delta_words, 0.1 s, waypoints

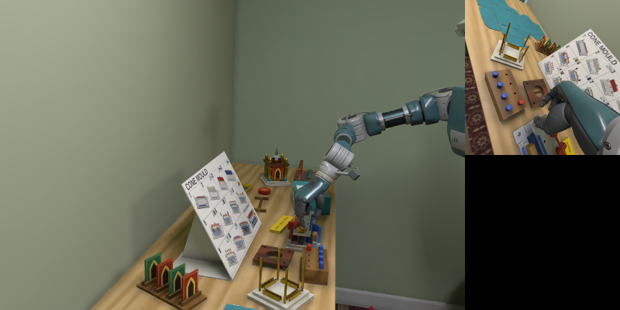R 250 503 1219, 0 100 0, -92 1 -40, 12, tips 15 28 124, 15 65 126, 6 44 74, -10 40 66, -22 39 59. Base. Camera 617, 1 24 97, 100 -3 0

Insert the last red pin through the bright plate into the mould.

R down 28 near 44 cw 4 open 1t500500500i499500500m500500500r500500500l500500500 B500500500
